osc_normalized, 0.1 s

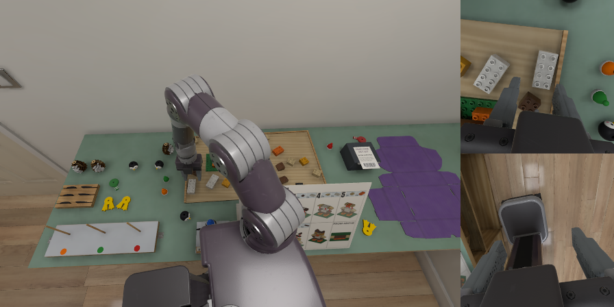R 306 -166 239, 0 0 -100, 0 -100 0, 94. L -142 489 79, -2 -15 -99, -98 18 0, 48. Base. Head 81 57. Camera -49 71 868, 9 54 -84, 99 -16 0

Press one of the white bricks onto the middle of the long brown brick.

[0.000, 0.000, 0.000, 0.000, 0.000, 0.000, -1.00, -0.027, -0.012, -0.034, -0.026, 0.004, 0.007, -0.01, 0.000, 0.000, 0.000, 0.000, 0.000]
